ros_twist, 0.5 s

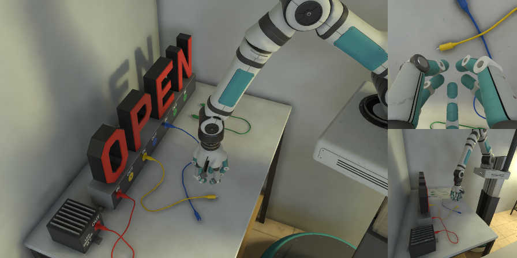R 444 289 93, 0 -1 -100, 87 -49 1, 29, tips 0 -22 147, 21 -6 147, 13 18 147, -13 18 146, -21 -7 147. Base. Camera -34 977 1117, 44 -56 -70, -78 -62 0

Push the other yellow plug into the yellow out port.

twist: {linear: {x: -0.024, y: -0.003, z: -0.007}, angular: {x: -0.08, y: 0.10, z: -0.26}}
gripper: {position: 0.029}
thumb: {thumb_x: 0.000, thumb_y: 0.000, thumb_z: 0.000}
index: {index_x: 0.000, index_y: 0.000, index_z: 0.000}
middle: {middle_x: 0.000, middle_y: 0.000, middle_z: 0.000}
ring: {ring_x: 0.000, ring_y: 0.000, ring_z: 0.000}
little: {little_x: 0.000, little_y: 0.000, little_z: 0.000}
cmd_vel: {linear: {x: 0.000, y: 0.000}, angular: {z: 0.000}}
